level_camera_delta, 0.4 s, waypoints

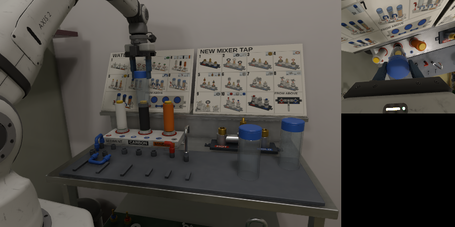R -118 74 899, 0 100 -1, 89 0 -45, 57. Camera 343, -1 25 97, 100 4 0

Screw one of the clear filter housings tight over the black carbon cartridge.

R500559500500500500490
